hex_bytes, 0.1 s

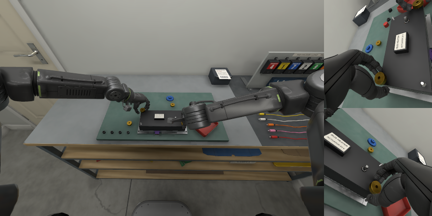R 100 470 322, -1 100 0, 11 0 99, 32, tips 13 17 105, 20 61 105, 5 62 106, -8 34 55, -18 33 50. L -99 471 398, -2 100 -2, -77 -3 -64, 32, tips 12 -17 104, 20 -62 105, 6 -62 105, -8 -34 55, -18 -33 50. Base. Head 0 49. Camera 561, 0 75 66, 100 0 0

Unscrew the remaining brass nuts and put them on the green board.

8067FD8018018029DC99B8008008008008008008008008008008008008008008008008008007FE7F39EE98E800800800800800800800800800800800800800800800800800800800800
